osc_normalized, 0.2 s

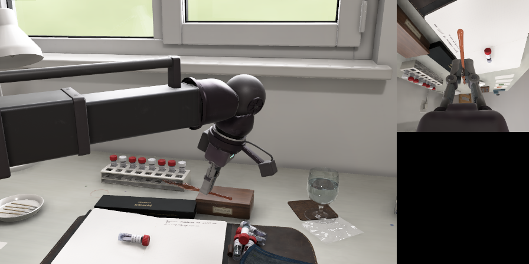R 727 50 124, -20 30 -93, -83 -55 0, 4. Camera 360 -555 459, 47 83 -30, 87 -50 -1

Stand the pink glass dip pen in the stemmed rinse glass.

[0.000, 0.000, 0.127, 0.019, 0.016, 0.000, 1.00]
